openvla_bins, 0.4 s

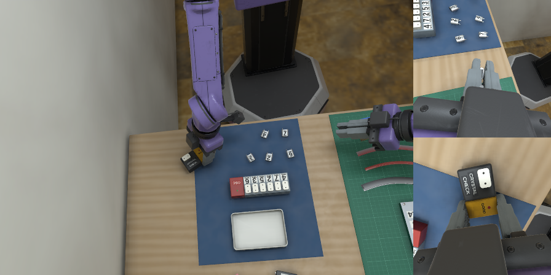R -12 42 950, -8 52 85, -54 -74 40, 44. L 334 -18 849, -70 5 71, 29 -89 35, 8. Camera 1680, -13 -40 -91

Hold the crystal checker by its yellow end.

131 114 100 126 114 100 93 128 128 128 128 128 128 0
